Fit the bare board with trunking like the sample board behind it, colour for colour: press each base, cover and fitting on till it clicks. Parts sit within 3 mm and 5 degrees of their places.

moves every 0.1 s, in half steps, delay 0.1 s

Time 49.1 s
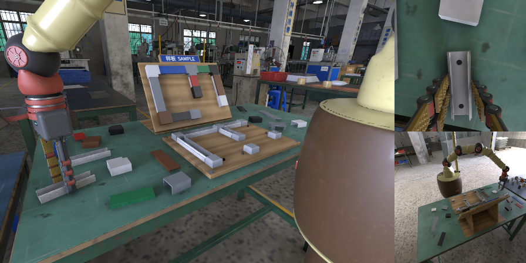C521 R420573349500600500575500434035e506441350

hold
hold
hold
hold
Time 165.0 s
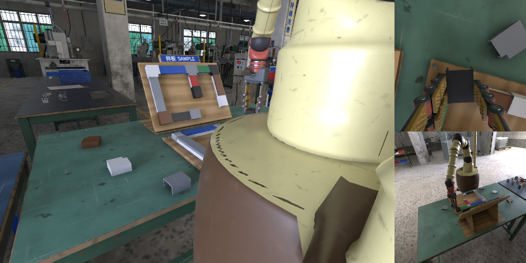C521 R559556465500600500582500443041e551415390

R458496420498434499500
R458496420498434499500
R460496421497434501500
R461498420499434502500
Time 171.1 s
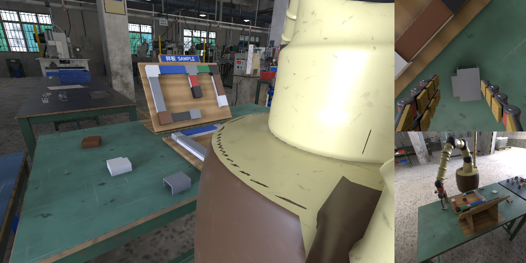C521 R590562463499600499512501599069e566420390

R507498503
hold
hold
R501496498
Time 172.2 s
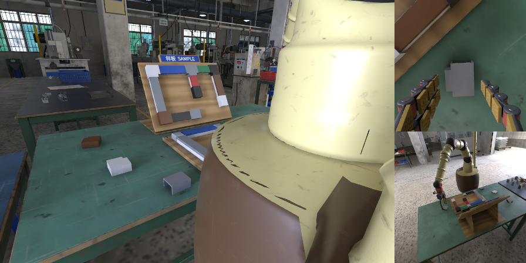C521 R592563464500600500509500600069e568422391

R497510496
R498518495500498500500
R497520496
R499518497
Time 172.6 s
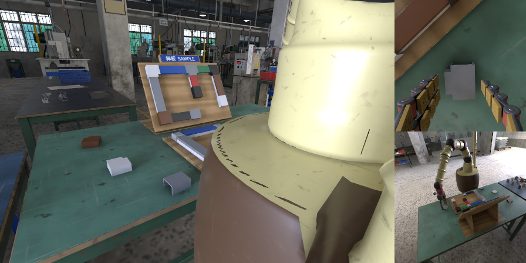C521 R592566464500600500508500600069e568423392

R499510497
hold
R500498496
hold
R501496498500500500460
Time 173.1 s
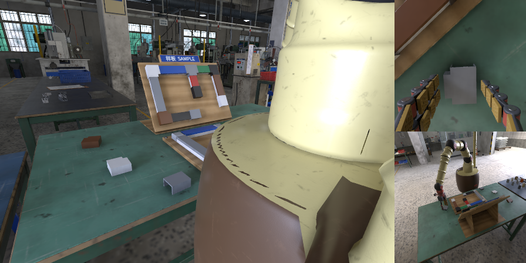C521 R592569464500600500508500600069e568425393

R501496498500500500460
R499496497500500500460
hold
hold
hold
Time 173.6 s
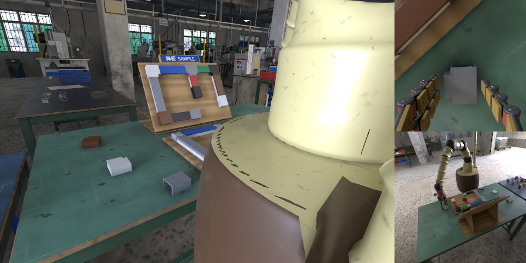C521 R592569464500600500508500600069e568425393

hold
R501496498502500501460
R501496498502500501460
R502496496500500500460
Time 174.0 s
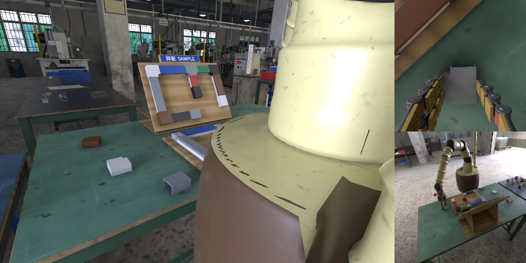C521 R592569464499600500509500600053e568425393

R500498496500500500490
R499498497500500500490
R499496497500500500490
hold
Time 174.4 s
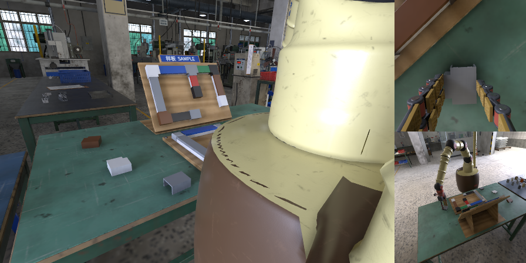C521 R592569464500600500508500600053e568425393

hold
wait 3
R501484498
R499466497
R491438496501498498500
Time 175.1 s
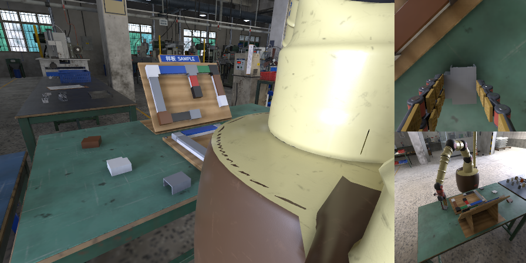C521 R592567464500600500508500600053e568425393

R476422491500494500500
R443432484500484500500
R412460476500476500500
R386484470498468499500
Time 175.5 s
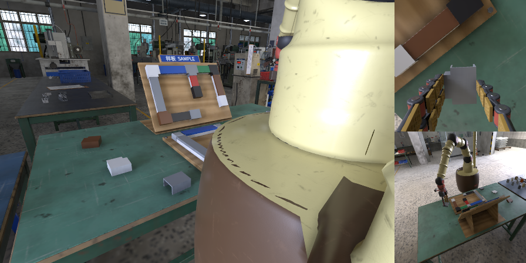C521 R583554462500600501500499600053e564415387

R371492468497464501500
R366496466499462502500
R366498466499462502500
R365502463499462502500
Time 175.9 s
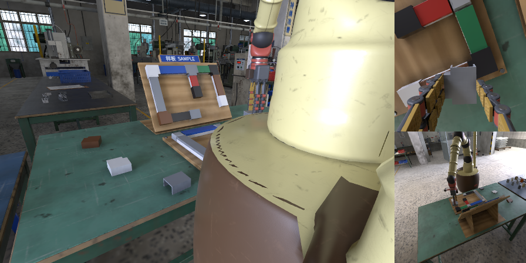C521 R556553456501600500474500597053e550409383

R368504466499464502500
R381508471500466504500
R402512474500472504500
R435514483501482503500
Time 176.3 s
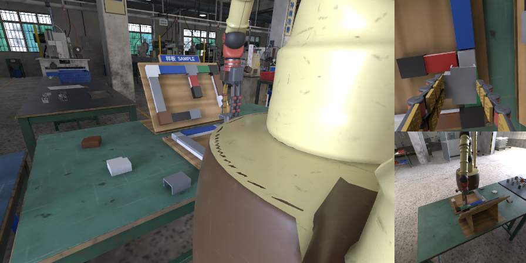C521 R529555450501600500450500587053e536407381

R467514491499490502500
R489512495499496502500
R499508497
hold
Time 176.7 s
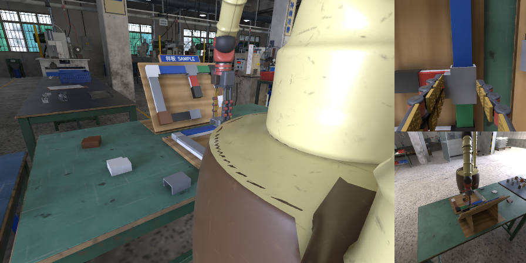C521 R522559448500600500445500583053e531408381

R499498497
hold
hold
R501500498
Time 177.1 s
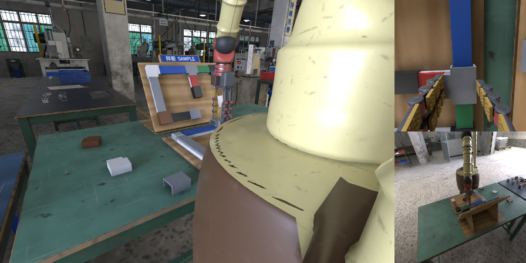C521 R522559448500600500445500583053e531409382

R502502496
R502504496
R502504496
R501504498
